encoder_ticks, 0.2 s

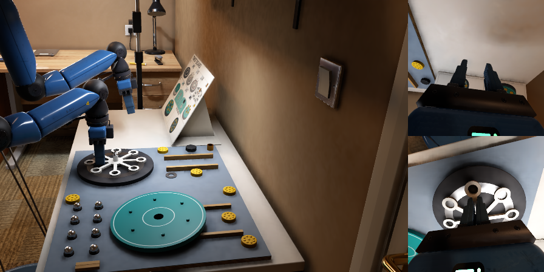R joints -44 7 96 0 -102 44, 365 64 827, 0 1 -100, -1 100 1, 9. L joints 26 6 107 5 -102 -25, 464 386 886, 20 0 -98, 0 100 0, 40. Torso joints 708. Base. Camera 474 -1076 1388, 18 90 -39, 98 -18 4
1545,2125,3139,2051,884,2549,9,2349,2112,3269,2105,883,1765,40,708,0,0,2048

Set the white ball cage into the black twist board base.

1545,2125,3137,2052,885,2549,25,2349,2112,3269,2105,883,1765,40,708,0,0,2048
